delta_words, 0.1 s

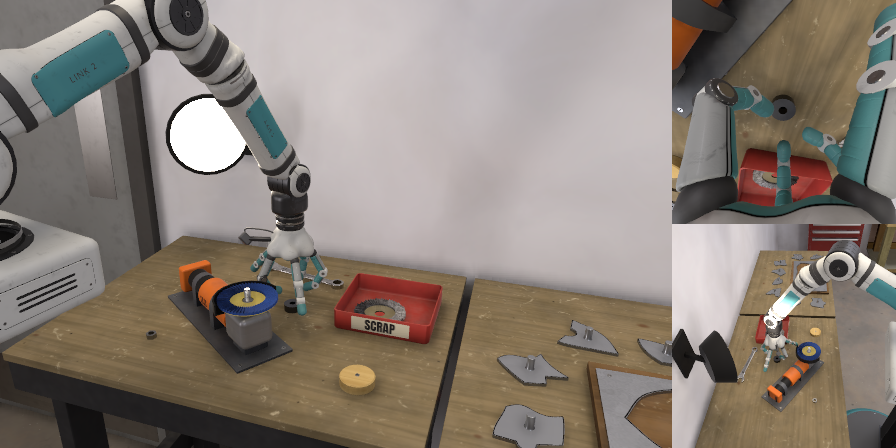R -95 572 1055, -1 100 0, 84 1 54, 47, tips 0 -32 133, 113 -36 129, 18 25 133, -19 26 133, -113 -37 129. Base. Camera 1480, 0 37 93, 100 0 0

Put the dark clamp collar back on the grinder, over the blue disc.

R down 11 near 1 tipaway 0 open 1t500500500i500500500m500500500r500500500l499501500
